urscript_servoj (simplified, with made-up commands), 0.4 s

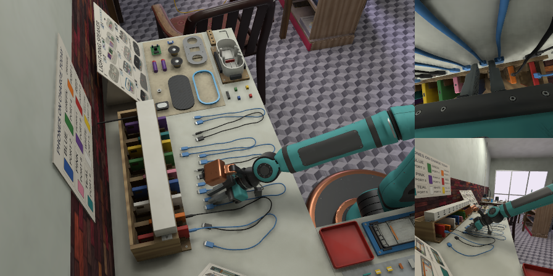R joints 21 -7 127 48 9 -53, 681 -209 867, 79 -17 -59, 21 98 0, 18. Camera 889 310 1964, -21 -55 -81, -92 39 -3
servoj([0.3660, -0.1162, 2.2118, 0.8434, 0.1611, -0.9264])
rq_move(213)

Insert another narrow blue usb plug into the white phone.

servoj([0.3671, -0.1163, 2.2124, 0.8435, 0.1623, -0.9268])
rq_move(255)
